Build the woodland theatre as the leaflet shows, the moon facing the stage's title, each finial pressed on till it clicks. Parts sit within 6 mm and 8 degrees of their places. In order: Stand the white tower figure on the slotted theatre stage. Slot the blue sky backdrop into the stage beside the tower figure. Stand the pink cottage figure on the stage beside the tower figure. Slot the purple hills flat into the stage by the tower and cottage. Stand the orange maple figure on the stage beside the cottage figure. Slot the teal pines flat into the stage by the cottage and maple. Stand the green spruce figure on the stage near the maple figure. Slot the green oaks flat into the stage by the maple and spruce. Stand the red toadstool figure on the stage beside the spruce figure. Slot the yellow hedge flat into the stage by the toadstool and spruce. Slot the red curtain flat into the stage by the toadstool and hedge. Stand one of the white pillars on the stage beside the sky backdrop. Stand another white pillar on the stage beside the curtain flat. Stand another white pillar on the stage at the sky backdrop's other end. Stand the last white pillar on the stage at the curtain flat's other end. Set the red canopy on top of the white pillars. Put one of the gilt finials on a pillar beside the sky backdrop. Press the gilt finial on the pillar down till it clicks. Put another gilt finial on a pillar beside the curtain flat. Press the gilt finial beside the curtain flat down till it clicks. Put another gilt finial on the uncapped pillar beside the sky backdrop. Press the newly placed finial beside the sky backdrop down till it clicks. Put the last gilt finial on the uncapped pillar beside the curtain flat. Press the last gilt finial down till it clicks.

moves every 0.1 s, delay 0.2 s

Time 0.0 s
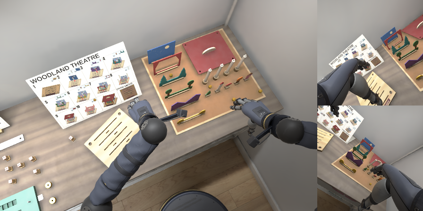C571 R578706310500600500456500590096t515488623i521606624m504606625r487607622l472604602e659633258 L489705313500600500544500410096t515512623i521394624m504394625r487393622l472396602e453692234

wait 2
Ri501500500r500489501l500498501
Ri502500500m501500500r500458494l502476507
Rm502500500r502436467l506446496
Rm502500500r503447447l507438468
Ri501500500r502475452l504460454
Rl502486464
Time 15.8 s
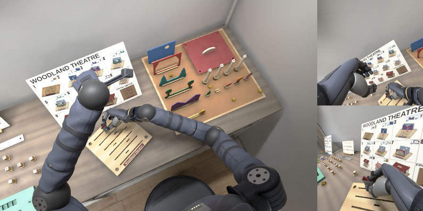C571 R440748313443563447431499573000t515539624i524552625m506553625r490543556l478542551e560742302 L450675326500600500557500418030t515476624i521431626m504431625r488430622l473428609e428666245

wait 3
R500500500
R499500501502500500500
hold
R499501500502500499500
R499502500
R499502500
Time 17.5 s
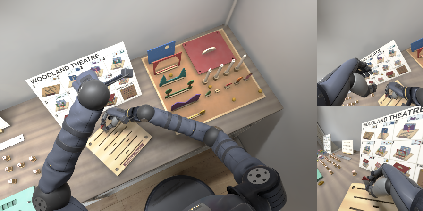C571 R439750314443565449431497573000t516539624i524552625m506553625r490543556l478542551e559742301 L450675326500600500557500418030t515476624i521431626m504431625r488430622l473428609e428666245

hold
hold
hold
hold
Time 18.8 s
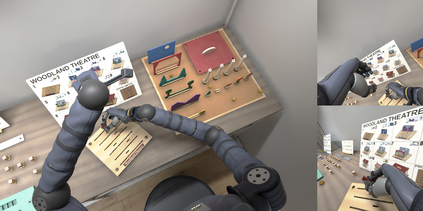C571 R441748314444565449431497573000t516539624i524552626m506553625r490543556l478542551e560742302 L450675326500600500557500418030t515476624i521431626m504431625r488430622l473428609e428666245

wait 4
Rt501514495m499494497
hold
hold
R500501500
R500502500500499501500
hold
R499502500
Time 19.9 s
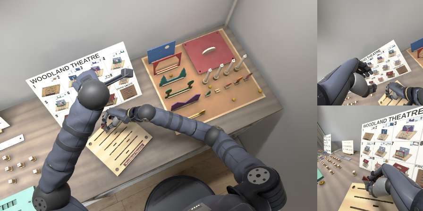C571 R441748314443565449431497573000t515539624i524552626m506553625r490543556l478542551e560742302 L450675326500600500557500418030t515476624i521431626m504431625r488430622l473428609e428666245

R499502500
R499502499
R499502500
R499502500
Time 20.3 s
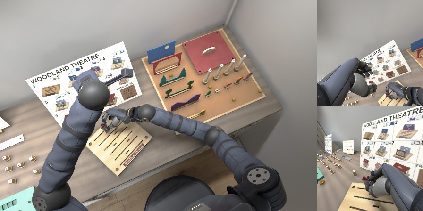C571 R440749314443564449431496572000t515539624i524552626m506553625r490543556l478542551e560742301 L450675326500600500557500418030t515476624i521431626m504431625r488430622l473428609e428666245

R500501500
R501501500
R501502500
R500502500
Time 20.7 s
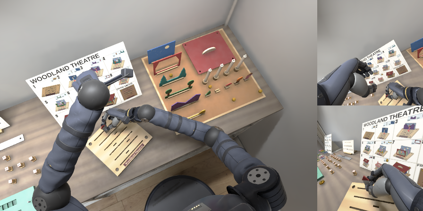C571 R440750314443564449431497572000t515539624i524552626m506553625r490543556l478542551e560742301 L450675326500600500557500418030t515476624i521431626m504431625r488430622l473428609e428666245

hold
R500500500
hold
hold
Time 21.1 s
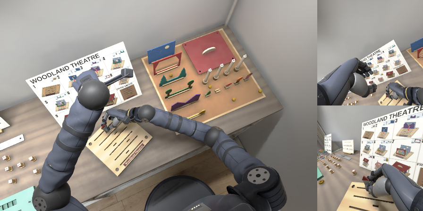C571 R440751314443564449431497572000t515539624i524552626m506553625r490543556l478542551e560743301 L450675326500600500557500418030t515476624i521431626m504431625r488430622l473428609e428666245

hold
R500502500
R500503500
R500503499
R500502499t500510496i499495498m500495497
Rt500503499i500498499m500498499
Rt500499500i500501500m500501500
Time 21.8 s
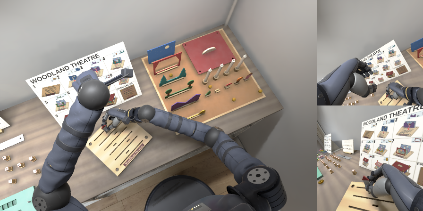C571 R440752314443564449431497572000t515539624i524552626m506553625r490543556l478542551e560743301 L450675326500600500557500418030t515476624i521431626m504431625r488430622l473428609e428666245

Rt500498500i500502500m500502500
Rt500497500i500504500m500504500
Rt500496500i500504500m500505500
Rt500496500i499506500m500505500r500498503l500498504
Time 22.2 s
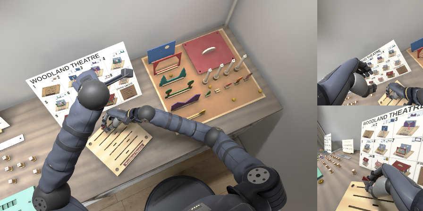C571 R440752314443564449431497572001t515537624i525554626m506554625r490543556l478542551e560743301 L450675326500600500557500418030t515476624i521431626m504431625r488430622l473428609e428666245

Rt500498500r500499503l500499503
Rr500498507l501498506
Rr500500504
R501500500r500500504l500500503
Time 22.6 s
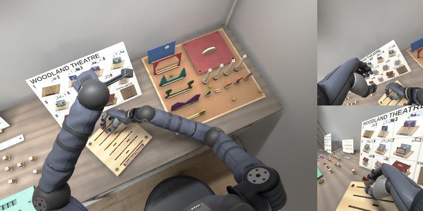C571 R440752314443564449431497572011t515533624i524559625m506560625r490542558l478540553e560743301 L450675326500600500557500418030t515476624i521431626m504431625r488430622l473428609e428666245

R501500499r500500502l500500502
R502500499r500500502
Rl501499502
Rr500500502l501500501
